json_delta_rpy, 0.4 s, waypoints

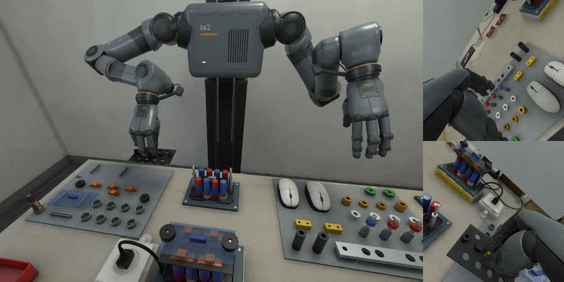R 437 -194 874, 0 -1 -100, 100 0 0, 1, tips 16 39 123, 24 56 125, 6 57 124, -14 43 57. L 438 346 946, -13 27 -96, -98 11 16, 96, tips 17 13 122, 29 -106 123, 6 -107 125, -18 -107 121. Base. Camera 885 39 1190, -85 -10 -52, -11 99 -2

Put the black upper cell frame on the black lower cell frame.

{"right": {"position": {"x": 31.9, "y": 153.6, "z": 31.2}, "rotation": {"roll": 0.1, "pitch": -0.2, "yaw": -3.2}, "grip": 0.00, "thumb": {"thumb_x": 1.1, "thumb_y": 9.1, "thumb_z": -3.8}, "index": {"index_x": 0.0, "index_y": -5.7, "index_z": -1.9}, "middle": {"middle_x": 0.0, "middle_y": -4.4, "middle_z": -1.8}, "ring": {"ring_x": 0.1, "ring_y": 0.0, "ring_z": -0.1}}, "left": {"position": {"x": 0.0, "y": 0.2, "z": -0.4}}}
